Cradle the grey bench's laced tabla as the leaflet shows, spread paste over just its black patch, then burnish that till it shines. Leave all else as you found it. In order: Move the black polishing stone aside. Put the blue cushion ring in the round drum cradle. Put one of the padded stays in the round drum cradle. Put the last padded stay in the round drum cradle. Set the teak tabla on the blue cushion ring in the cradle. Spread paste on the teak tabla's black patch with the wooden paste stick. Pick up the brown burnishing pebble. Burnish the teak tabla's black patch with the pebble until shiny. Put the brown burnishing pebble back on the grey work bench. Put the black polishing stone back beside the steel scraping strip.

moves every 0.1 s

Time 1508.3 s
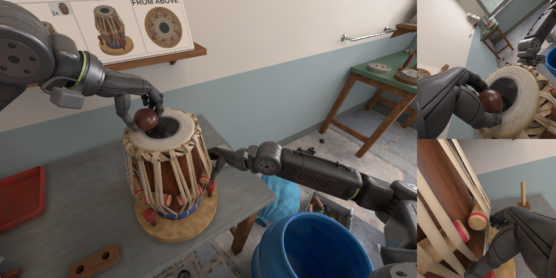C542 R494609336424557469462499592081t513489603i518590604m503590605r490590602l476588585e603586293 L468553326510599510430514430042t513490604i517437605m504435605r489440602l477440592e390549273 E486543

hold
L501503499
L485503483
L478502476
L487502486
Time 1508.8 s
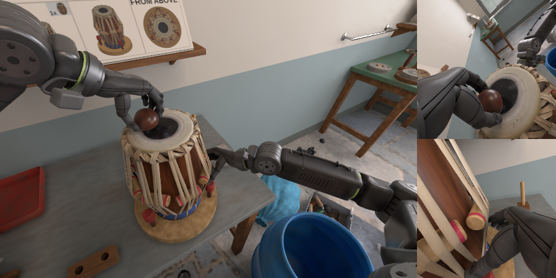C542 R494609336424557469462499592081t513489603i518589604m503590605r490590602l476588585e603586293 L467553324510599510430514430042t513490604i517436605m504434605r489440602l477440592e390550273 E486543

L504502504
L516502515t500466491i500518496m501513497
L517503516
L506502504
L490502488
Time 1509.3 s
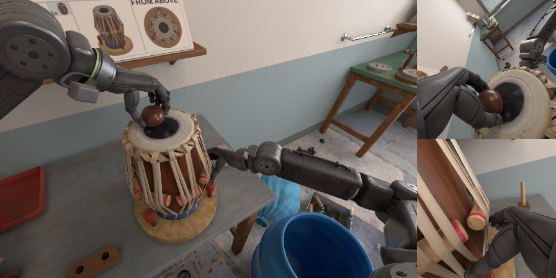C542 R494609336424557469462499592081t513489603i518589604m503590605r490590602l476588585e603586293 L470553328510599510430514430042t513490604i518437605m504434605r489440602l477440592e392549276 E486543

L484502482
L489502487
L502502501
L517502516
L518502517
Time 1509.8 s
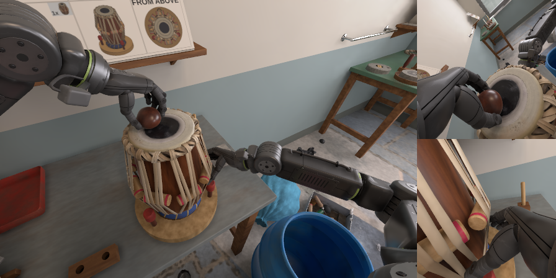C542 R494609336424557469462499593081t513489603i518589604m503590605r490590602l476588585e603586293 L470553328510599510430514430042t512490604i518437605m504434605r489440602l477440592e391550275 E486543

L507503505
L490502488
L477502476
hold
L499502498
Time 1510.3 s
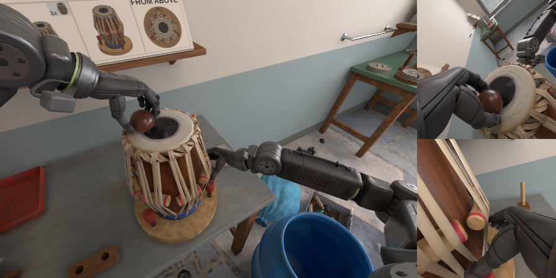C542 R494609336424557469462499592081t513489603i518589604m503590605r490590602l476588585e603586293 L466553323510599510430515430042t512490604i518437605m504434605r489440602l477440592e389550271 E486543

L516502514
L523502521
L515503514t503465490i499516496
L499502497
L489502488
